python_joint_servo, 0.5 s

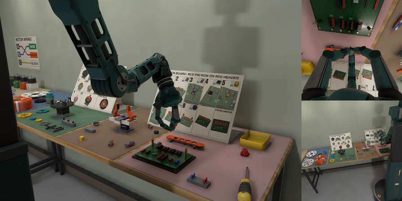R joints -11 20 83 -37 -112 -70, 498 21 95, 15 4 -99, 30 95 8, 9, tips 0 -12 152, 13 7 152, -10 6 152. Torso joints 780. Base. Camera -202 -520 414, 72 66 -24, 67 -74 -2
arm.servo_j([-0.192, 0.350, 1.448, -0.639, -1.947, -1.220])
arm.gripper.move(0.009)
arm.move_thumb(0.000, -0.012, 0.152)
arm.move_index(0.013, 0.007, 0.152)
arm.move_middle(-0.010, 0.006, 0.152)
torso.move(0.780)
base.move(0.000, 0.000, 0.000)

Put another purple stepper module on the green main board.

arm.servo_j([-0.176, 0.261, 1.434, -0.657, -1.842, -1.454])
arm.gripper.move(0.000)
arm.move_thumb(0.000, -0.005, 0.148)
arm.move_index(0.002, -0.001, 0.145)
arm.move_middle(-0.001, 0.000, 0.147)
